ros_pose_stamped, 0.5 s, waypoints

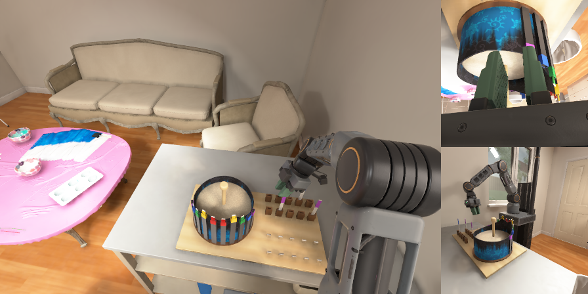R 492 34 982, -11 32 -94, -95 -32 0, 20. Base. Camera 23 180 1574, 74 12 -66, 16 -99 0
pose: {position: {x: 0.4922, y: 0.0336, z: 0.9822}, orientation: {x: -0.800, y: 0.575, z: 0.139, w: 0.101}}
gripper: {position: 0.0198}
base: {forward: 0.0000, left: 0.0000, turn_left: 0.000}

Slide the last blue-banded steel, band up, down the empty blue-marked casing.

pose: {position: {x: 0.5856, y: -0.0828, z: 0.9666}, orientation: {x: -0.694, y: 0.700, z: 0.114, w: 0.122}}
